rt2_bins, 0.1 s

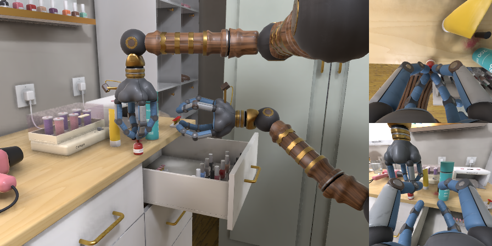R 665 18 299, 77 64 0, 45 -54 -71, 61, tips 0 -40 179, 40 0 179, 0 40 179, -40 0 179. L 701 180 262, 0 0 -100, 96 -27 0, 13, tips 0 18 176, 16 0 175, 0 -15 175, -15 0 175. Camera -99 684 532, 73 -64 -24, -66 -75 0

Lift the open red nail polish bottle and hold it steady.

0 128 128 128 128 128 128 175 128 128 128 128 128 128 128 128 128 128 128 128 128 128 125 128 128 128 235 128 135 131 139 128 133 128 117 133 117 128 133
